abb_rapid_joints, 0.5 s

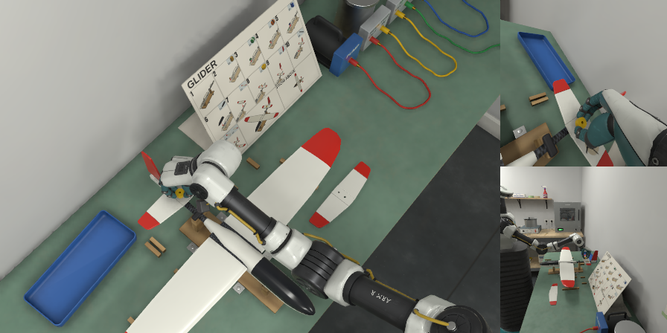R joints 50 9 63 20 -78 -22, 666 -279 136, 0 0 -100, 95 31 0, 15, tips 16 31 124, 24 60 125, 6 62 125, -10 42 56, -22 42 51. Torso joints 417. Base. Camera 288 133 1441, 18 -39 -90, -87 -48 3
MoveAbsJ [49.6,9.4,62.9,20.2,-78.0,-21.6], vmax, fine, tool0;
g_MoveTo 14.5;
Set_thumb [15.7,31.2,123.9];
Set_index [23.8,59.8,124.8];
Set_middle [6.3,61.6,125.0];
Set_ring [-10.0,41.9,56.4];
Set_little [-21.6,41.5,51.3];
Set_torso [417.2];
Set_base [0.0,0.0,0.0];

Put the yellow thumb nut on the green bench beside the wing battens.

MoveAbsJ [50.4,9.5,64.0,20.1,-79.8,-20.9], vmax, fine, tool0;
g_MoveTo 0.1;
Set_thumb [15.6,40.3,121.9];
Set_index [22.8,55.8,123.8];
Set_middle [6.3,57.7,123.0];
Set_ring [-10.3,43.1,55.2];
Set_little [-21.3,41.6,51.6];
Set_base [-0.1,0.1,0.0];
